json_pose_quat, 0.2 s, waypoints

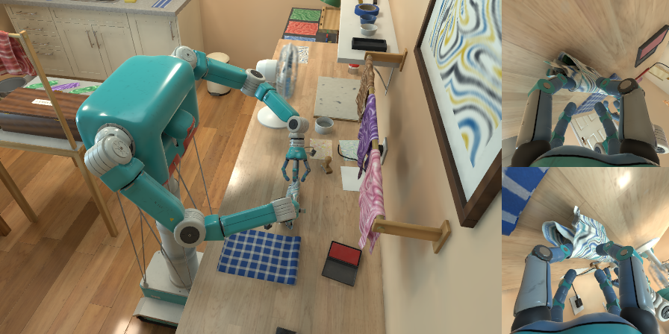R 531 -53 994, 6 66 -75, -7 75 66, 45, tips 0 -29 123, 29 0 123, 0 29 123, -29 0 123. L 528 109 995, 10 -65 -75, 99 2 11, 44, tips 0 28 123, 29 0 123, 0 -29 123, -28 0 123. Base. Camera 582 -909 2011, -16 71 -69, 98 22 -1
{"right": {"position": [0.531, -0.053, 0.994], "rotation": [0.043, -0.022, 0.935, 0.353], "gripper": 0.045, "thumb": [0.000, -0.029, 0.123], "index": [0.029, 0.000, 0.123], "middle": [0.000, 0.029, 0.123], "ring": [-0.029, 0.000, 0.123]}, "left": {"position": [0.528, 0.109, 0.995], "rotation": [0.284, 0.669, 0.655, -0.207], "gripper": 0.044, "thumb": [0.000, 0.028, 0.123], "index": [0.029, 0.000, 0.123], "middle": [0.000, -0.029, 0.123], "ring": [-0.028, 0.000, 0.123]}, "base": [0.000, 0.000, 0.000]}

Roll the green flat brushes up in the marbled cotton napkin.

{"right": {"position": [0.530, -0.047, 0.995], "rotation": [0.042, -0.024, 0.932, 0.360], "gripper": 0.029, "thumb": [0.000, -0.020, 0.121]}, "left": {"position": [0.527, 0.103, 0.997], "rotation": [0.289, 0.667, 0.652, -0.213], "thumb": [0.000, 0.029, 0.123], "index": [0.013, 0.000, 0.119], "middle": [0.000, -0.028, 0.123]}}
